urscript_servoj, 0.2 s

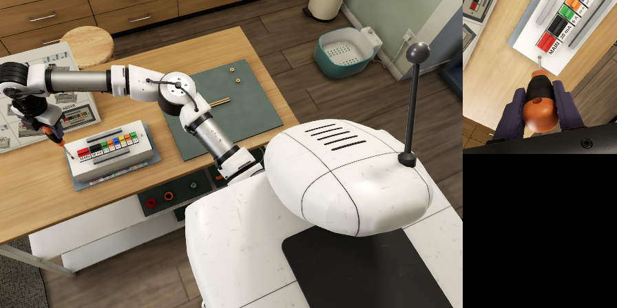R joints -11 103 -88 63 -78 97 117, 695 440 241, -2 1 -100, -66 -75 1, 31. Torso joints 644. Base. Camera 74 230 1118, 38 -24 -89, -40 -91 8
servoj([-0.1937, 1.8039, -1.5355, 1.1043, -1.3527, 1.7016, 2.0440])
rq_move(183)
set_torso([0.644])
set_base([0.000, 0.000, 0.0000])

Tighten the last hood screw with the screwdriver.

servoj([-0.1778, 1.8206, -1.5639, 1.1330, -1.3280, 1.6667, 2.5575])
rq_move(206)
set_base([0.000, 0.000, -0.0002])
